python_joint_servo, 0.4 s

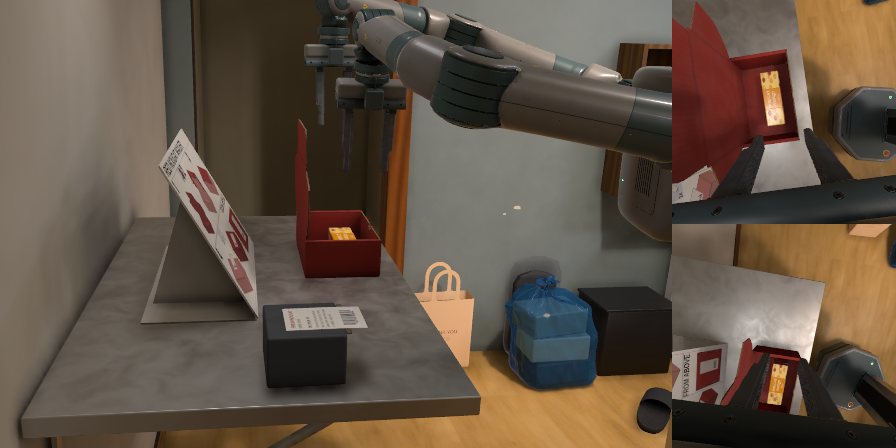R joints 112 28 -98 62 -74 102 -68, 728 -258 279, -1 0 -100, -98 -22 1, 44. L joints 100 15 -81 84 99 -93 -8, 644 -17 222, 4 -16 -99, -98 -20 -1, 62. Torso joints 632. Base. Camera 610 1288 468, 7 -96 -27, -100 -8 2
right.servo_j([1.949, 0.497, -1.704, 1.088, -1.293, 1.775, -1.193])
right.gripper.move(0.044)
left.servo_j([1.741, 0.269, -1.414, 1.461, 1.727, -1.619, -0.143])
left.gripper.move(0.062)
torso.move(0.632)
base.move(0.000, 0.000, 0.000)

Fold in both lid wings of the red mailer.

right.servo_j([1.857, 0.240, -1.718, 0.633, -1.347, 1.747, -1.398])
left.servo_j([1.737, 0.424, -1.342, 1.368, 1.772, -1.612, -0.364])
